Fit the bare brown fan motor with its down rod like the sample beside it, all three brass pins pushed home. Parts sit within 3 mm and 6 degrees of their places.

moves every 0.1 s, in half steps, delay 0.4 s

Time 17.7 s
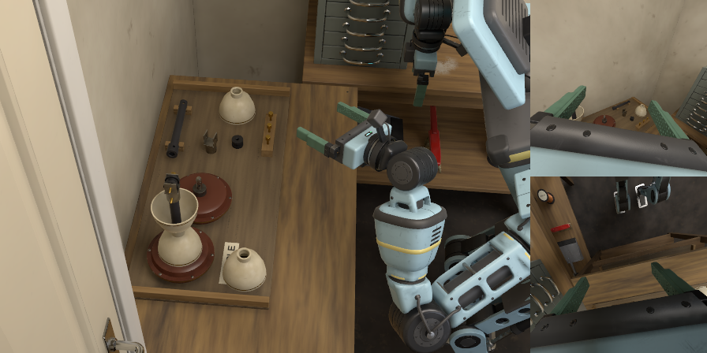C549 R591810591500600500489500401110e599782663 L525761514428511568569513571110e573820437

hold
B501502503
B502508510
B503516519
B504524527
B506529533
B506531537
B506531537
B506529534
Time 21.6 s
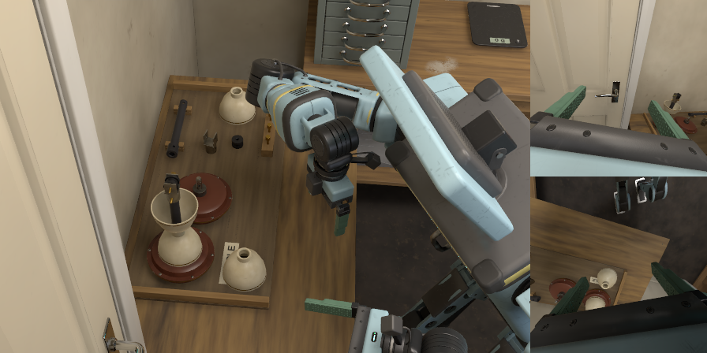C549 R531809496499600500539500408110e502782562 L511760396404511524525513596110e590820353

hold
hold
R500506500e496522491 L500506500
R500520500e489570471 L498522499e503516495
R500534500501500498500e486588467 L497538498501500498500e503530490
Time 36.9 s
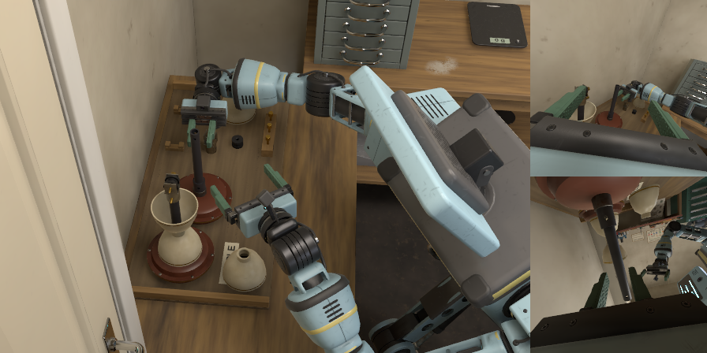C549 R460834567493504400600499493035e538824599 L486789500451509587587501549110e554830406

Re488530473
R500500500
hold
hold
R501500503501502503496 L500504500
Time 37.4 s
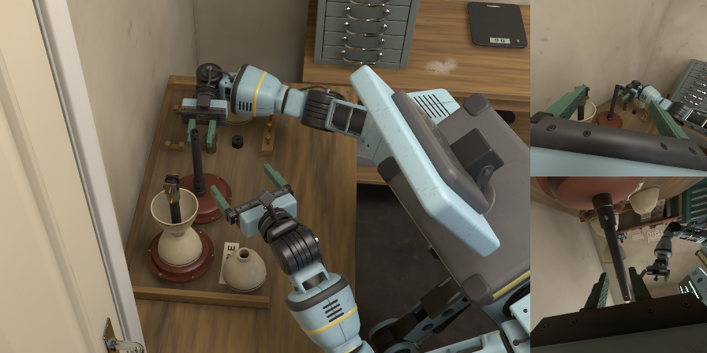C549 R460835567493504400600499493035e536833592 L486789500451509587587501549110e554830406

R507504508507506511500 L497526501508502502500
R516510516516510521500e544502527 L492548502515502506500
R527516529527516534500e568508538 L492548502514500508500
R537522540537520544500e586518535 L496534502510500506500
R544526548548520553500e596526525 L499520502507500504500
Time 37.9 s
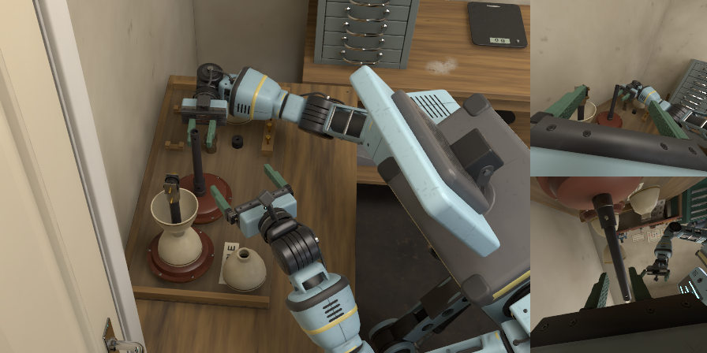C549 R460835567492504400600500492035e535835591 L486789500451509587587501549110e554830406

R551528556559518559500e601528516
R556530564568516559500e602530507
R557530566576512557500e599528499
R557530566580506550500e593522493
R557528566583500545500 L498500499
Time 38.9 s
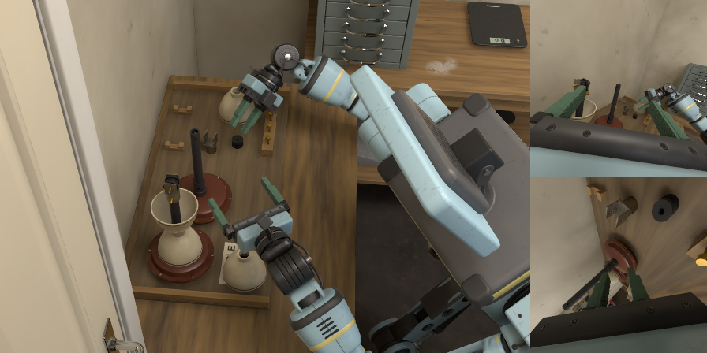C549 R484848594442560444560577521031e582845598 L485799501452497588588500548110e560840407

R563520568589490497500e576492472
R551516556575490494500
R536512539550494494500
R519508522528498495500
R507502508511500497500
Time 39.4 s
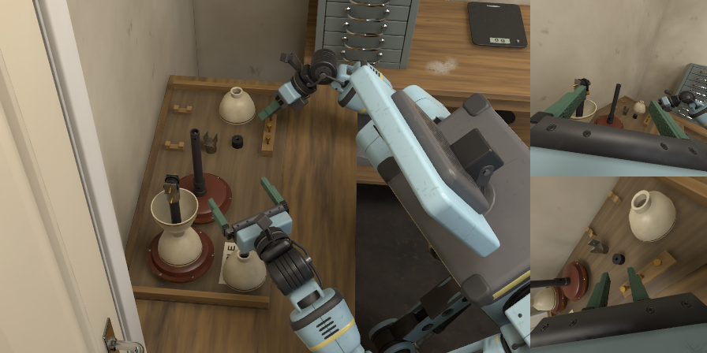C549 R501855613432573500543540581031e606845592 L484799501452497588588500548110e560840407

hold
R500500500
hold
hold
R499506502
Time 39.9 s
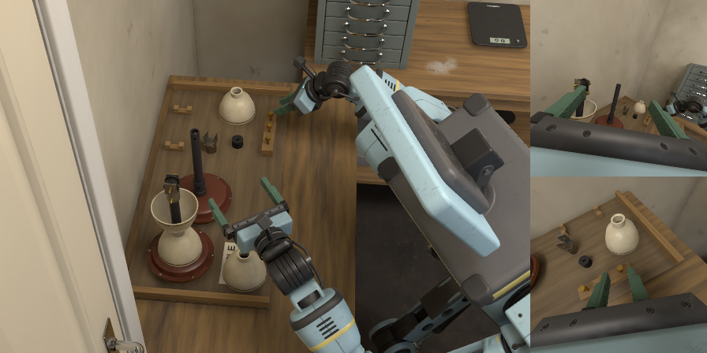C549 R510857623435571528539500592031e616843588 L484799501452497588588500548110e560840407

R497510505
R489516507502500501500
R482520508
R476526510
R474528510
R479524509
R487514507
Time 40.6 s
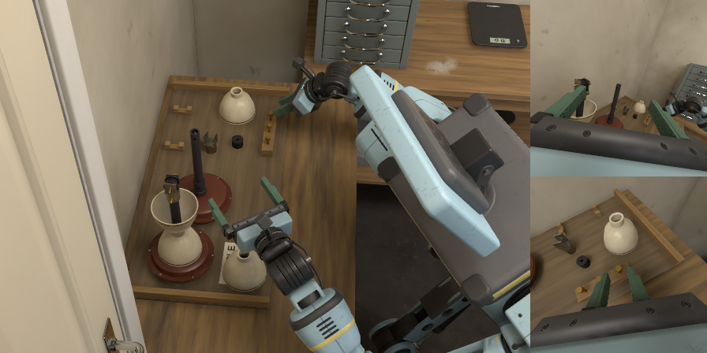C549 R509859624435571528540500592031e615844588 L484799501452497588588500548110e560840407

R495506502
hold
R500500500
R500500500500500500468
hold
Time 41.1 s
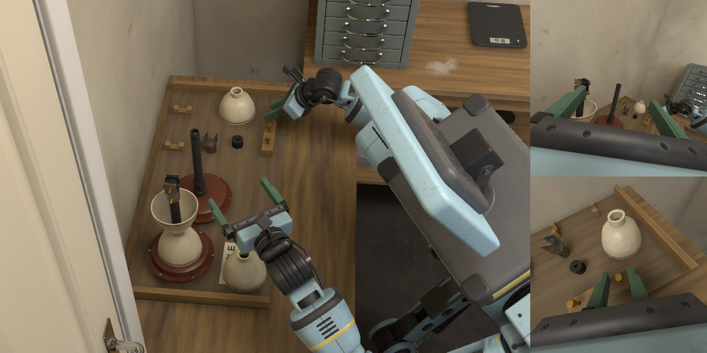C549 R503865626435571528540500592031e611846588 L484799501452497588588500548110e560840407

hold
hold
hold
hold
R500482500
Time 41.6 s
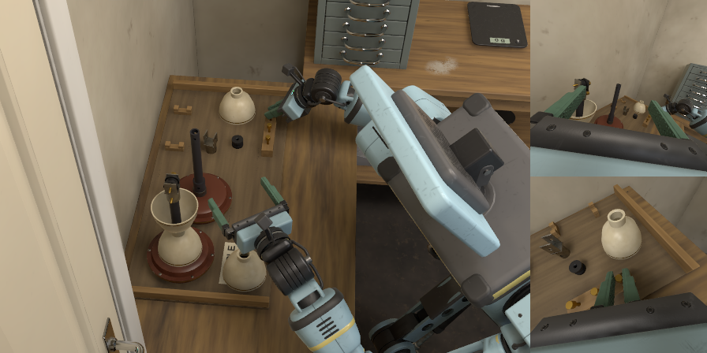C549 R503866626435571528540500592012e610846588 L484799501452497588588500548110e560840407

R500464500
R499450497496500500500
R493446492491502500500
R475464472470508499500
R457486450448514498500
R439498429429520492500
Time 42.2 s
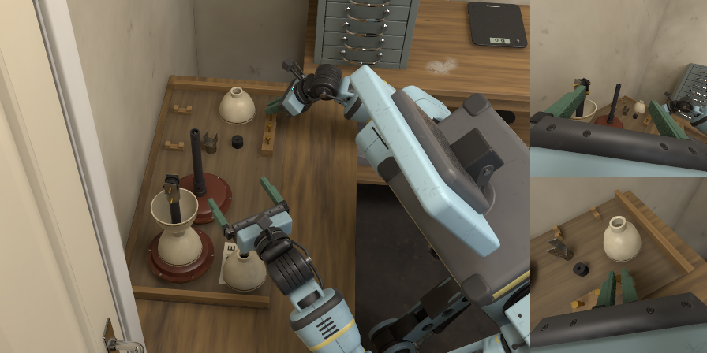C549 R503862626435571528540500592011e610845590 L484799501452497588588500548110e560840407

R427500413415526484500
R424496407411528475500
R426494408413530467500
R428494409417532460500
R428492409421530453500
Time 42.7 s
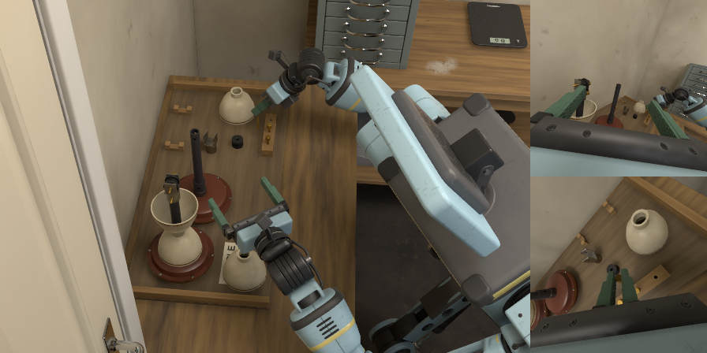C549 R492854613440580501551537577011e597844596 L484799501452497588588500548110e560840407

R430490412427528447500
R435490420435524445500
R453492441453518457500
R469494462470512472500
R486500480486506485500
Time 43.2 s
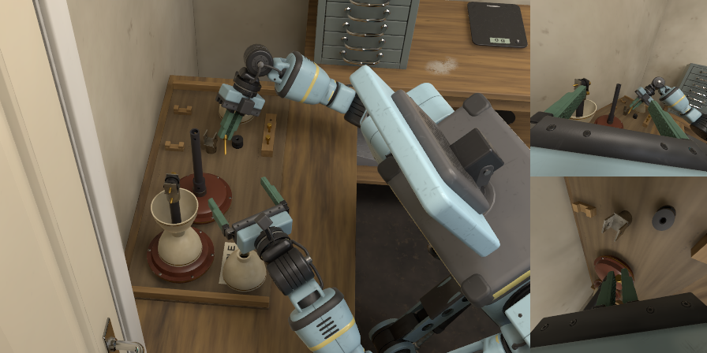C549 R472852588463579450584551518011e566839601 L484799501452497587588500548110e560840407

R496500495
hold
hold
hold
R497510501502500501500
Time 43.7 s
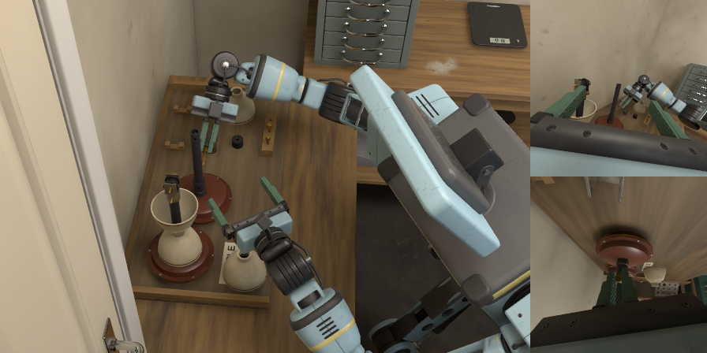C549 R462851576478568430596526494011e548832600 L484799501452497588588500548110e560840407

R497522501502502501500e499514493
R495534497503502499500
R492540491504504500500
R493532489
R495522488
R498508487
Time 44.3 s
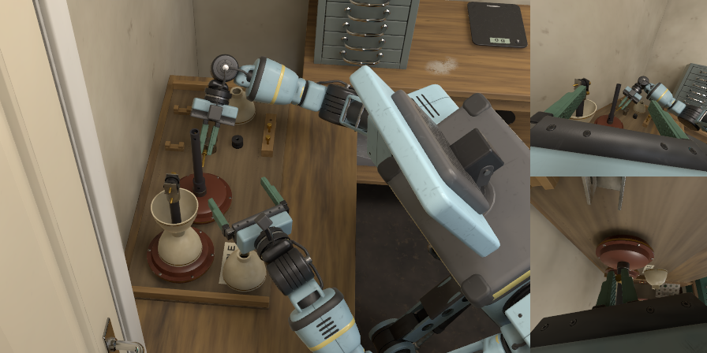C549 R462854576477569431596526494011e548833599 L484800501452497588588500548110e560840407

R499502486
R498500483
R497500480
R498500471
R498500462
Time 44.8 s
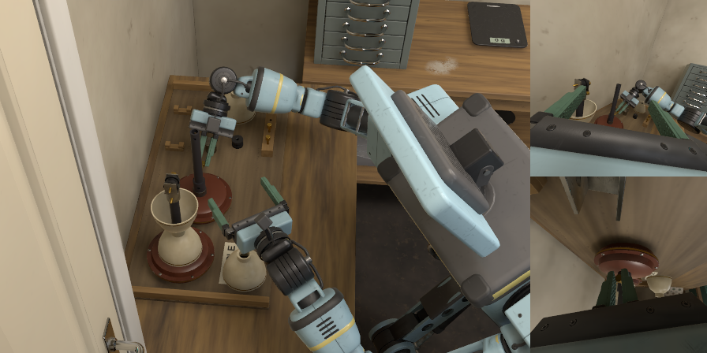C549 R460860573476570433596526493011e549836598 L484799501452497588588500548110e560840407

R499500465
R499500469
R499500474
R499502481
R501502489
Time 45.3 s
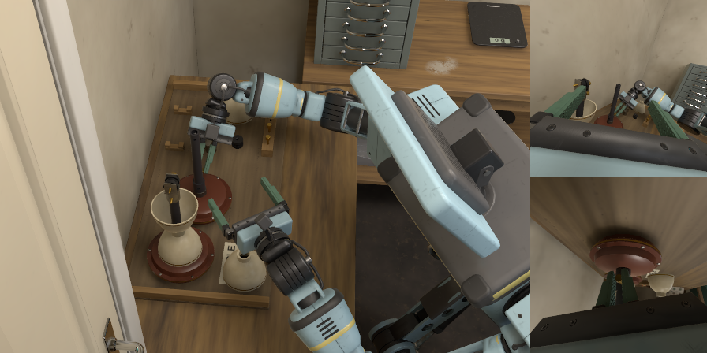C549 R460860566476570433596526493011e549837597 L484799500452497587588500548110e560840407

hold
hold
hold
R500502500501500498520
hold
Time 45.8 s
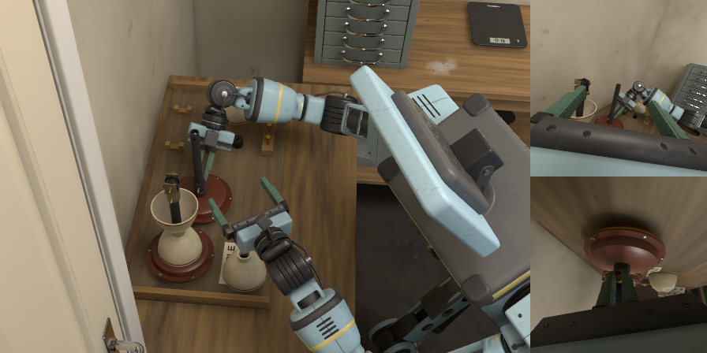C549 R460860561475570433596526492011e549838596 L484799501452497588588500548110e560840407

hold
hold
hold
hold
R502494508
R505490519500500500524
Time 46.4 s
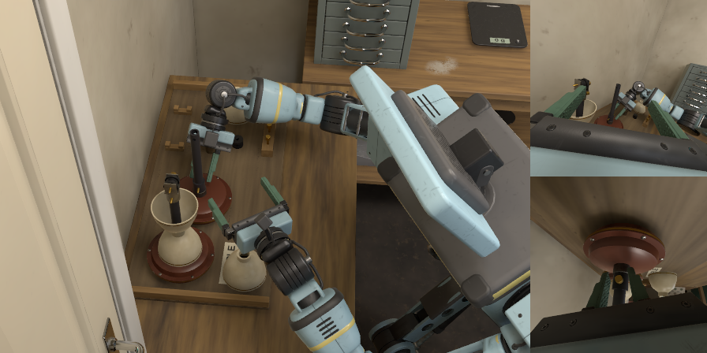C549 R460860561476570433596526492031e548838596 L484799501452497588588500548110e560840407

R506484533
R508480546501498503500e505492507
R512482555508496514500
R520488562517492526500
R530492577533484544500
R537496592550478558500
